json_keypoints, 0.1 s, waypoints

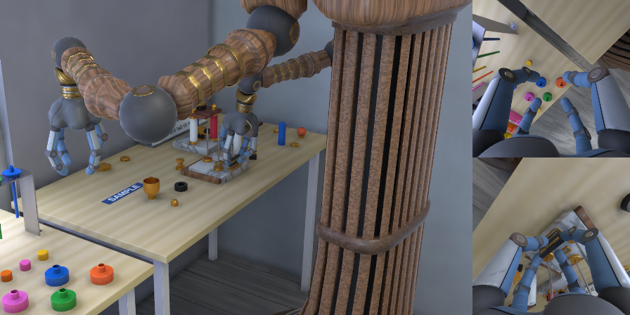R 491 -126 71, 17 3 -98, 97 16 18, 25, tips 0 -22 179, 39 0 181, 0 22 179, -40 -1 181. L 446 560 268, 0 0 -100, 0 -100 0, 69, tips 0 45 179, 44 0 179, 0 -44 179, -44 0 179. Base. Camera -778 1442 874, 58 -72 -37, -77 -63 2
{"right": {"points": [469.7, -129.6, 189.1, 468.7, -130.0, 67.1, 512.4, -122.9, 74.9], "thumb": [0.0, -22.2, 178.8], "index": [39.1, 0.1, 180.7], "middle": [0.1, 22.3, 178.8], "ring": [-39.8, -1.2, 180.7]}, "left": {"points": [445.6, 560.2, 387.9, 445.4, 515.9, 267.8, 445.7, 605.1, 268.0], "thumb": [0.0, 44.6, 178.7], "index": [44.2, 0.0, 178.9], "middle": [0.0, -44.2, 178.9], "ring": [-44.2, 0.0, 178.9]}, "base": [0.0, 0.0, 0.000]}

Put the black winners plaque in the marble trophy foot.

{"right": {"points": [470.1, -129.2, 181.1, 469.2, -129.5, 59.1, 512.6, -122.4, 66.9], "thumb": [0.0, -22.1, 178.5], "index": [23.2, 0.0, 174.8], "middle": [0.1, 22.0, 178.6], "ring": [-24.1, -1.1, 174.9]}, "left": {"points": [443.5, 559.5, 388.5, 444.9, 515.0, 268.4, 445.2, 604.6, 268.6], "thumb": [0.0, 45.1, 179.1], "index": [45.2, 0.0, 179.2], "middle": [0.0, -45.3, 179.2], "ring": [-44.3, 0.0, 179.2]}, "base": [-0.7, -0.8, 0.000]}
